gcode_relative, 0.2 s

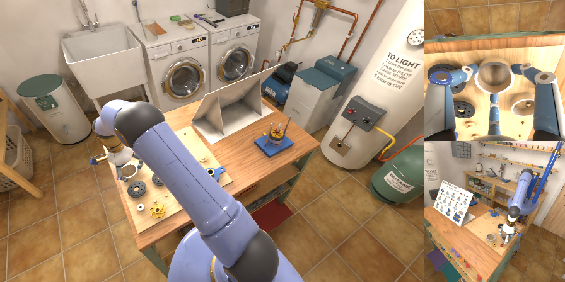R 589 190 33, 0 1 -100, 86 -51 -1, 66, tips 0 -41 146, 36 21 146, -36 20 146. Base. Head -29 49. Camera 9 114 754, 58 -32 -75, -48 -88 0

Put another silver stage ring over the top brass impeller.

G91 G1 X-0.4 Y-1.2 Z18.8 A0.0 B0.0 C0.0 S51.3
